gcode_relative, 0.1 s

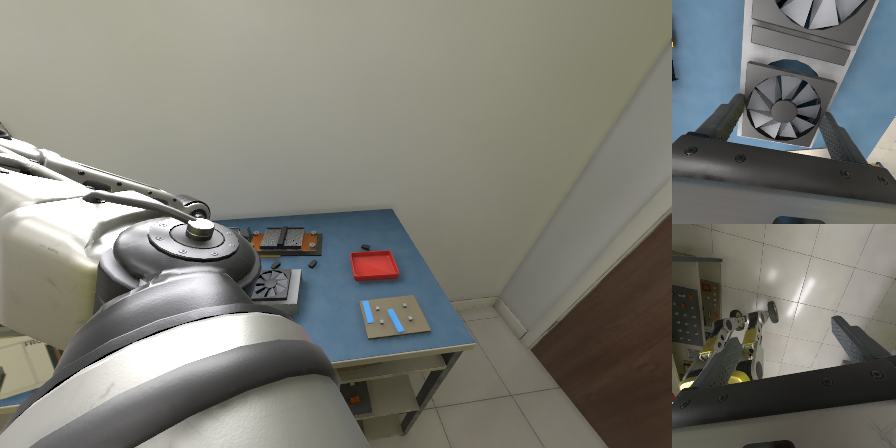R 280 -356 1143, 0 0 -100, 0 -100 0, 110. L 43 545 912, 0 0 -100, -52 -86 0, 91. Base. Head 57 36. Camera 87 74 1359, 44 68 -58, 84 -54 0

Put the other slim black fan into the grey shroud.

T2 G91 G1 X0.0 Y0.0 Z0.0 A0.1 B0.0 C0.0 S105.8
